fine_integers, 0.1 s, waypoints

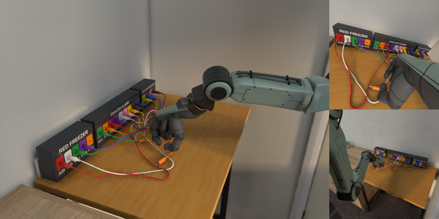R 480 177 43, 9 26 -96, 92 -38 -2, 7, tips 22 37 128, 24 75 130, 8 52 90, -13 48 80. Camera 131 798 494, 44 -80 -41, -88 -48 0
47977,17743,4308,-24624,-16384,-3230,721,2224,3726,12813,2394,7516,13019,834,5198,8976,-1338,4841,7998

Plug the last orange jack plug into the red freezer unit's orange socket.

47790,17571,3593,-24546,-16638,-3366,735,2245,3779,12850,2400,7486,13061,834,5203,8991,-1340,4849,8131
